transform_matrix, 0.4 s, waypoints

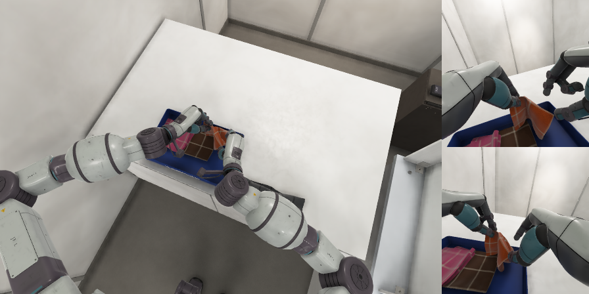R 729 185 963, 31 46 -83, 95 -6 32, 20, tips 21 30 153, 23 86 155, 9 54 92. L 767 278 968, 39 -38 -84, -92 -7 -40, 0, tips 21 -47 155, 25 -66 155, 9 -56 79. Base. Camera 419 6 1847, 30 20 -93, 45 -89 -4
right matrix: -0.097 0.946 0.311 0.729 0.888 -0.059 0.456 0.185 0.449 0.320 -0.834 0.963; gripper: 0.020; thumb: 0.021 0.030 0.153; index: 0.023 0.086 0.155; middle: 0.009 0.054 0.092
left matrix: -0.093 -0.915 0.391 0.767 -0.924 -0.067 -0.377 0.278 0.371 -0.397 -0.840 0.968; gripper: 0.000; thumb: 0.021 -0.047 0.155; index: 0.025 -0.066 0.155; middle: 0.009 -0.056 0.079
base: 0.000 0.000 0.000

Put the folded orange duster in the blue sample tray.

right matrix: -0.031 0.951 0.309 0.724 0.842 -0.142 0.521 0.194 0.539 0.276 -0.796 0.955; thumb: 0.021 0.029 0.153; middle: 0.009 0.055 0.092
left matrix: -0.093 -0.915 0.392 0.767 -0.924 -0.067 -0.377 0.278 0.371 -0.397 -0.839 0.968; thumb: 0.023 -0.069 0.148; index: 0.028 -0.049 0.149
